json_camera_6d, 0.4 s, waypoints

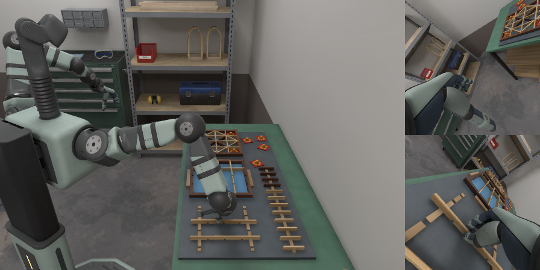R 59 318 1088, -1 88 48, -1 -48 88, 1, tips 13 32 104, 19 46 106, 5 46 105, -8 33 53. L -460 -148 1461, -1 88 48, -49 42 -76, 81, tips 13 10 103, 18 -89 104, 3 -89 105, -11 -90 102. Base. Camera 834, 1 -88 -48
{"right": {"position": [0.059, 0.318, 1.088], "rotation": [-1.000, -0.004, -0.015, -0.011, -0.482, 0.876], "gripper": 0.001, "thumb": [0.013, 0.032, 0.104], "index": [0.019, 0.046, 0.106], "middle": [0.005, 0.046, 0.105], "ring": [-0.008, 0.033, 0.053]}, "left": {"position": [-0.460, -0.148, 1.461], "rotation": [0.871, 0.246, -0.426, -0.492, 0.416, -0.765], "gripper": 0.081, "thumb": [0.013, 0.010, 0.103], "index": [0.018, -0.089, 0.104], "middle": [0.003, -0.089, 0.105], "ring": [-0.011, -0.090, 0.102]}, "base": [0.000, 0.000, 0.000]}

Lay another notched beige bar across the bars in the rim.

{"right": {"position": [0.059, 0.291, 1.082], "rotation": [-1.000, -0.004, -0.015, -0.012, -0.482, 0.876], "gripper": 0.000, "thumb": [0.015, 0.045, 0.099], "index": [0.018, 0.038, 0.103], "middle": [0.004, 0.039, 0.102], "ring": [-0.008, 0.033, 0.051]}, "left": {"position": [-0.460, -0.148, 1.461], "rotation": [0.871, 0.245, -0.426, -0.492, 0.417, -0.764], "gripper": 0.081, "thumb": [0.013, 0.010, 0.103], "index": [0.018, -0.089, 0.104], "middle": [0.003, -0.089, 0.105], "ring": [-0.011, -0.090, 0.102]}, "base": [0.000, 0.000, 0.000]}
